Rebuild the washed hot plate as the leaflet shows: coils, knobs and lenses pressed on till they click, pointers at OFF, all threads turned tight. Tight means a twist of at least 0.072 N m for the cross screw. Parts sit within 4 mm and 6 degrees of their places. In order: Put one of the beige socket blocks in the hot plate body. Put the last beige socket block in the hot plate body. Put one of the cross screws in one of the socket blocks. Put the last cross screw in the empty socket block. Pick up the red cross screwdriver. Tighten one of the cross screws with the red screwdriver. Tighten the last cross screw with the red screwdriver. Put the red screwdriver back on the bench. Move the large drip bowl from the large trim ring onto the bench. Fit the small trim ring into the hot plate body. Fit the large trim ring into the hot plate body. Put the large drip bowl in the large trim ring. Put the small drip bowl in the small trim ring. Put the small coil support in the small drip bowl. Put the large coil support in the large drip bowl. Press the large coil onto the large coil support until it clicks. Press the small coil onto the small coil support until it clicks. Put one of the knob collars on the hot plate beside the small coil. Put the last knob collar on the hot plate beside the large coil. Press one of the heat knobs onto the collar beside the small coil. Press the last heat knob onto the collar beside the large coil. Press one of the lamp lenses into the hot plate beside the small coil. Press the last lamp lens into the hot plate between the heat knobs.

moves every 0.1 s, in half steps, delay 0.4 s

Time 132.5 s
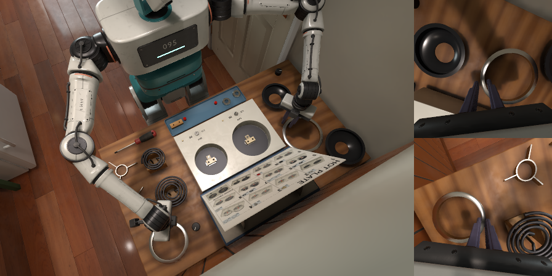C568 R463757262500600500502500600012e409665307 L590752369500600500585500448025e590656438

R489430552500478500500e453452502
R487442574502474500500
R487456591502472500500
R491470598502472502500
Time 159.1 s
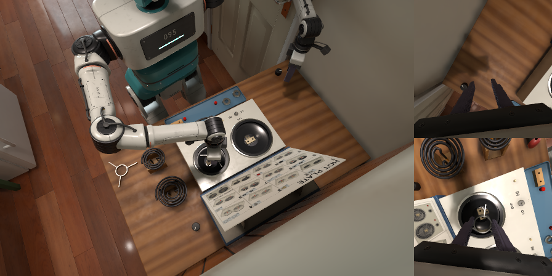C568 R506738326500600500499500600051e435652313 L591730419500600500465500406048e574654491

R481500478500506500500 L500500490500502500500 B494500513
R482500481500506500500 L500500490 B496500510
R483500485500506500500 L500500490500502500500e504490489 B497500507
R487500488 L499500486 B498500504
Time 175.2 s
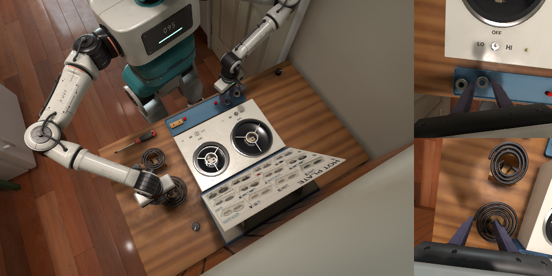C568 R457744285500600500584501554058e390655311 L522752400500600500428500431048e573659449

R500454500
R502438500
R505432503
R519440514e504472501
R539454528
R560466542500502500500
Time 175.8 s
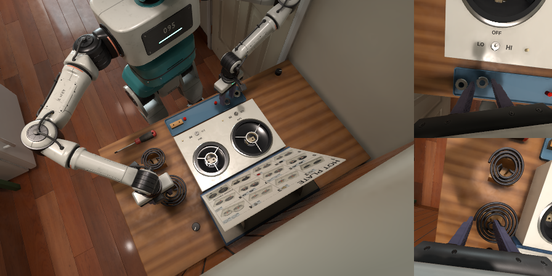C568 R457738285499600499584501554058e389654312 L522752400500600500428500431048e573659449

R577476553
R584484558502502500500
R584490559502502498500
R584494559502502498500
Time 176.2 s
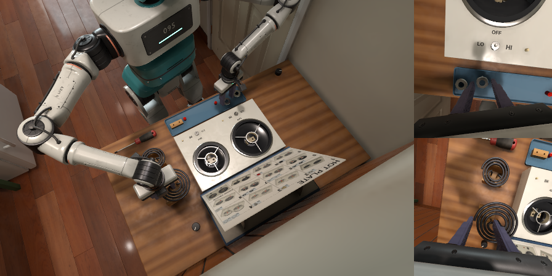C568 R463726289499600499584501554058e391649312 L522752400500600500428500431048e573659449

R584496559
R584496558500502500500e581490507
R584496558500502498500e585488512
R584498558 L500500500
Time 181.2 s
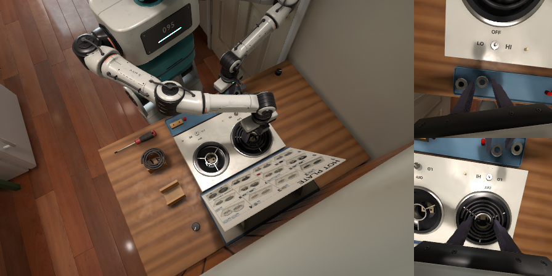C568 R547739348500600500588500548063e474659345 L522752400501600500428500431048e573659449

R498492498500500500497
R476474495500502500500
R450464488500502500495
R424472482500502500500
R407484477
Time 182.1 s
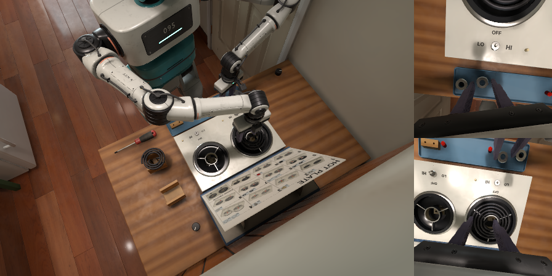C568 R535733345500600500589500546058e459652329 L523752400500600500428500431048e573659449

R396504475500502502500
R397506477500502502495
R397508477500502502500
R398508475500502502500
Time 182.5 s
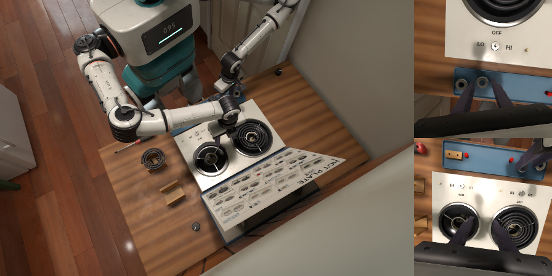C568 R515732340501600500589499545058e444648319 L523752400500600500428500431048e573659449

R398508475
R399508477e399498497
R399510477500502502500
R399510477
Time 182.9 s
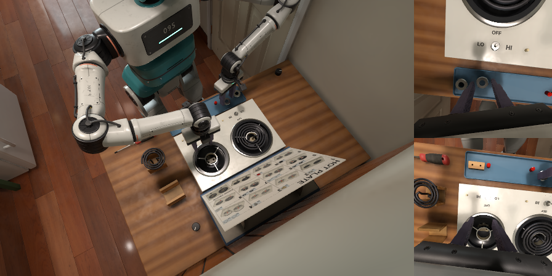C568 R493733334501600500590499544053e423647311 L523752400500600500428500431048e573659449

R399510477500502502500
R401510476
R403512476498502502500
R409512479
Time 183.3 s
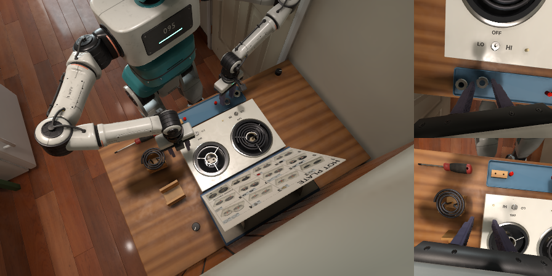C568 R470735329501600500590499543053e400648310 L523752400500600500428500431048e573659449

R431508484500502502500
R455506489
R476504495500502502500
R491502498
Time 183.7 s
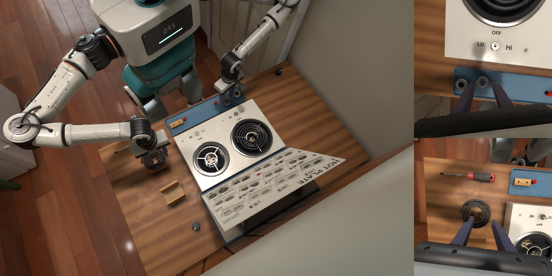C568 R446738323501600500591500542053e370653319 L522752400500600500428500431048e573659449

R498500498
hold
hold
R500508498500494500500
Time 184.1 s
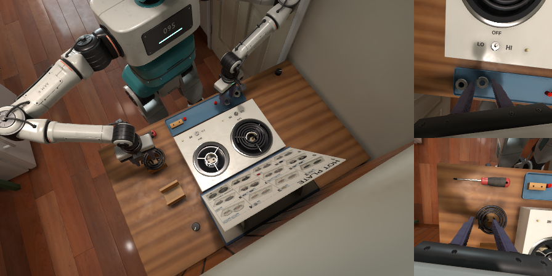C568 R437739321500600500591500541053e364655323 L523752400500600500428500431048e573659449

R499518496500490500500
R500524498
R500524500500498500500
R500514500
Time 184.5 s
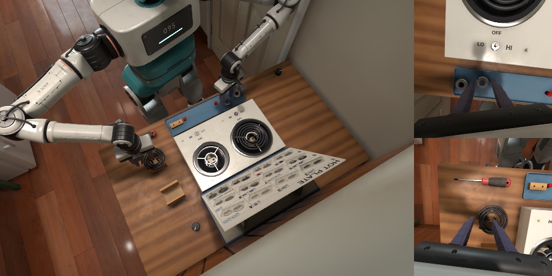C568 R437739321500600500591500541053e364655323 L523752400500600500428500431048e573659449

R500506498
hold
hold
R500500502500500500460
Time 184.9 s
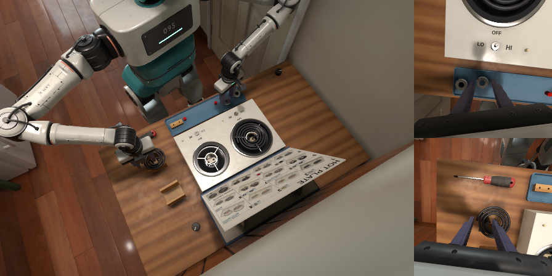C568 R437744320500600500589500545053e365656323 L523752400500600500428500431048e573659449

R500500502500500500460
R500500500500500500460
hold
R500500500500500500460
R500500500500500500490
R500496500500500500490
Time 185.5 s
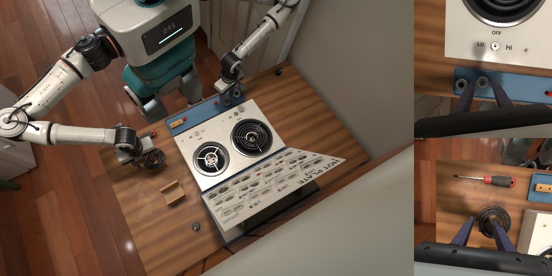C568 R437744320500600500589500545053e365656322 L523752400500600500428500431048e573659449

R500478500500500500490
R500456500e491490508
R500440500e490486508
R504434499e493484506
R518440500
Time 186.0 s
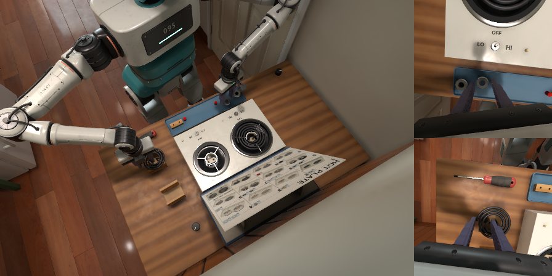C568 R437743320500600500589500545044e365656323 L523752400500600500428500431048e573659449

R539452500
R565464498500498500500
R585476498
R594486500
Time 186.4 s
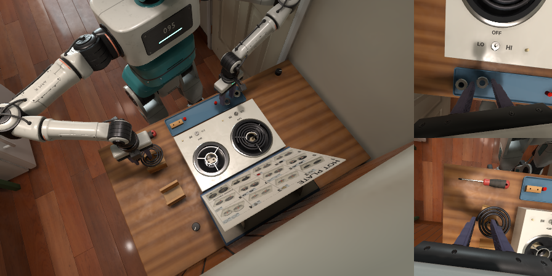C568 R437730320500600500589500545044e363653324 L522752400500600500428500431048e573659449

R598492499500498498500
R598496499
R596498500
R596502500500498498500
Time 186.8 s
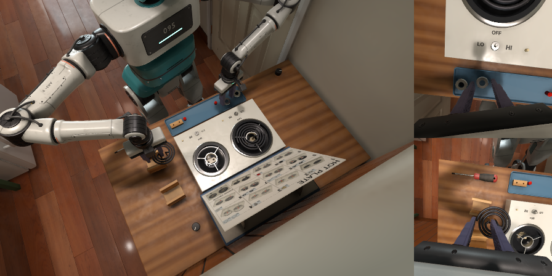C568 R455723320499600500589501546044e382646315 L523752400500600500428500431048e573659449

R596506500
R592510499
R584512498500498498500e579500505
R563512499
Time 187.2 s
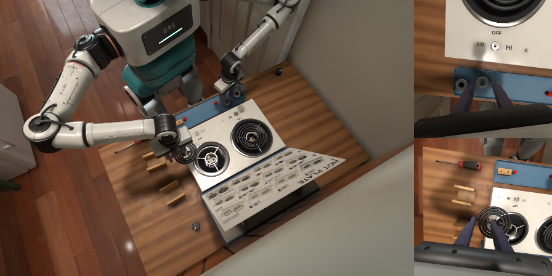C568 R477723320499600500588500547044e404643310 L523752400500600500428500431048e573659449

R538512498
R518506498
R506502499
hold
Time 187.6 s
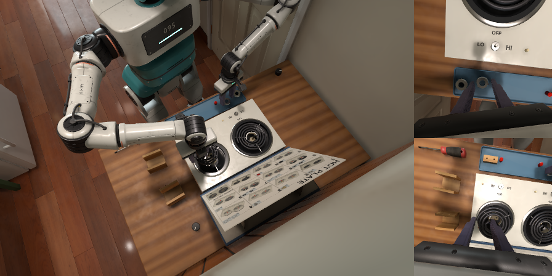C568 R494725320499600500588500548044e419644311 L523752400500600500428500431048e573659449

hold
hold
R500504500500496500500
R498514500502492500500
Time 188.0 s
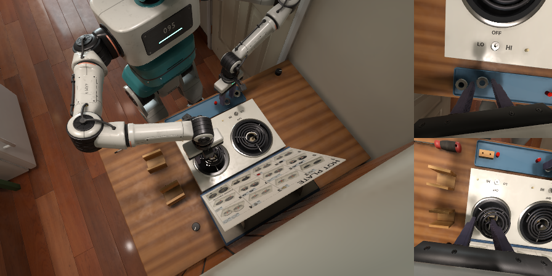C568 R497727320500600500588500548044e424644312 L523752400500600500428500431048e573659449

R498530500
R500546500
R500552500
R500550500500500498500
R500530500
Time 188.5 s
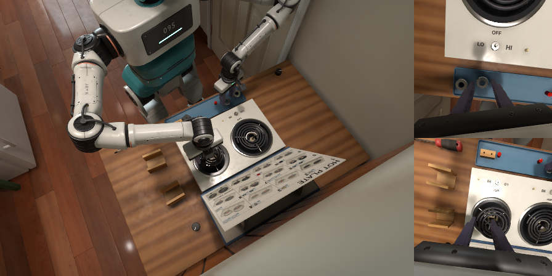C568 R497728320500600501586500551044e424645312 L523752400500600500428500431048e573659449

R500512500500500500510
R500502500500500500505
hold
R500502500
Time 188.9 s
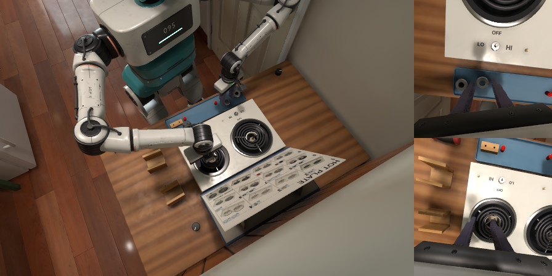C568 R497739320500600501586499551044e425651311 L523752400500600500428500431048e573659449

hold
hold
R500498500
R500484500
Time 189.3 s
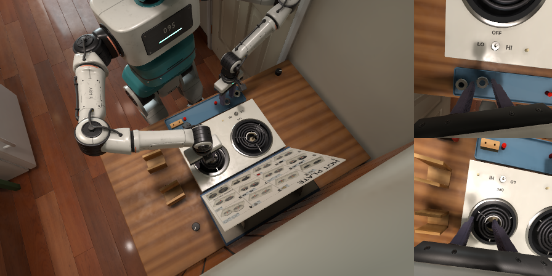C568 R497740320501600501586499551049e425651311 L523752400500600500428500431048e573659449

R504472501
R519480510
R534494517498500502500
R532506518
R523510513
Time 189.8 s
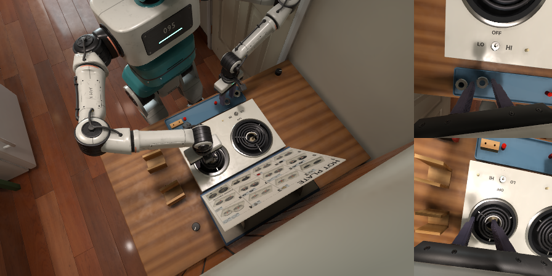C568 R497739320501600501586499551049e425651311 L523752400500600500428500431048e573659449

R510514506
R502514502
R500510500
hold
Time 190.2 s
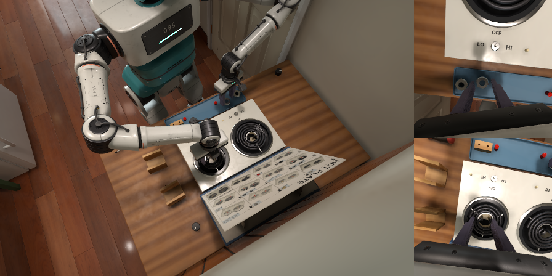C568 R503737324499600500586501551049e432651313 L523752400500600500428500431048e573659449

hold
R500518500
R500526500
R500536500
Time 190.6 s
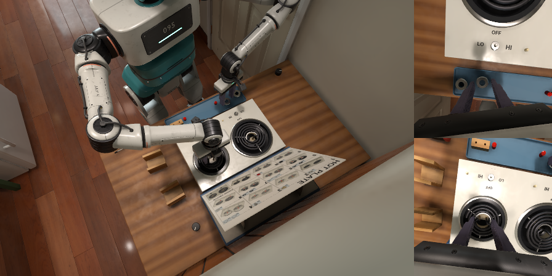C568 R504738324500600500586500551049e433651313 L522752400500600500428500431048e573659449

R500542500
R498544500
hold
R500542500
hold
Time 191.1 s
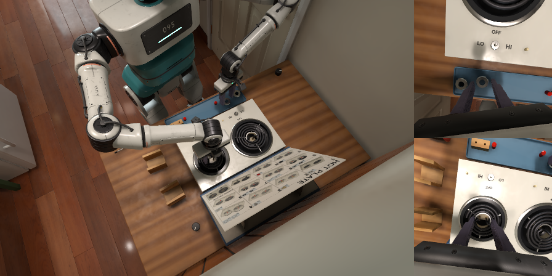C568 R504738324500600500586500551049e433651313 L522752400500600500428500431048e573659449

L503502497
L504510499
L502518502
L502522502
L502522500
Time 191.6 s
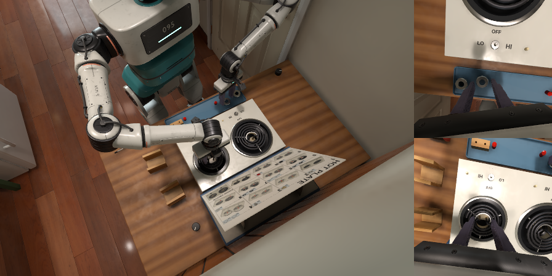C568 R504739324500600500586500551049e433652313 L522752400500600500428500431048e573659449

L503514497
L503506495500500500460
L503504497500500500460
L502504498500500502460
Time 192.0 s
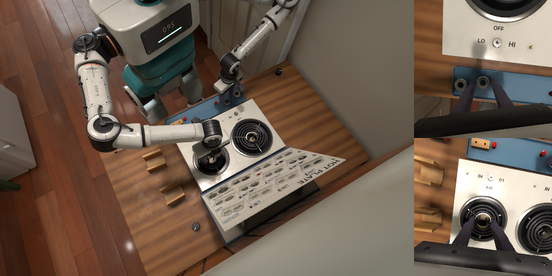C568 R504739324500600500586500551049e433652313 L522756401500600500428500431048e573661449

hold
L503502497500500500490
L503502497500500500490
R500538500 L503500497502500502490
